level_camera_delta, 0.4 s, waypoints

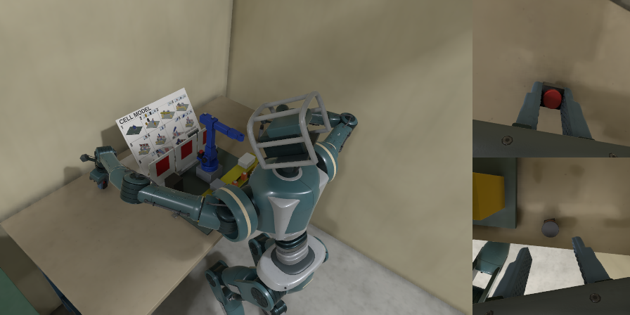R 274 910 1131, 0 100 -1, 28 1 96, 52. L -501 997 912, -26 96 12, 41 0 91, 24. Base. Camera 1029, 6 65 75, 100 -9 0

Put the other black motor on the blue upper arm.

R500500500 L592377528500505501495 B500500500
